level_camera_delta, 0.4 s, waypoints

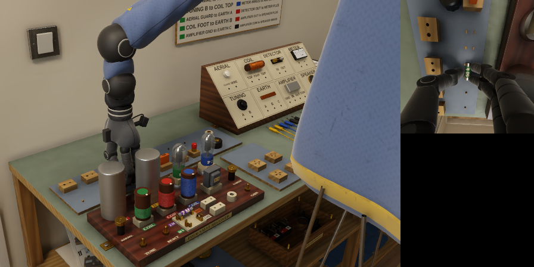R -179 638 1010, 0 100 0, 68 0 -73, 12, tips 0 -19 177, 15 16 178, -15 16 178. Base. Camera 670, 2 44 90, 100 -4 0

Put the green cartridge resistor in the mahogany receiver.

R501507498499500499488t500508499i500492499m500492499 B500500500
